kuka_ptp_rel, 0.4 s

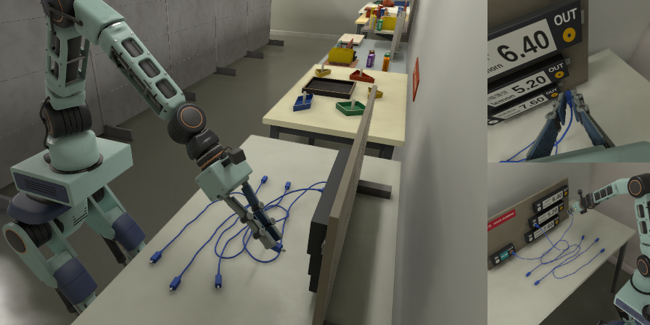R joints 26 26 15 108 99 -3 74, 681 -147 181, 71 -13 -69, -18 -98 0, 14. Torso joints 303. Base. Camera 845 -712 666, -32 82 -48, 93 38 2

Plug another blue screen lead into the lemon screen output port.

PTP_REL {A1 -5.33, A2 3.95, A3 -10.67, A4 -4.36, A5 3.91, A6 13.88, A7 -9.61}
GRIP(7.8)
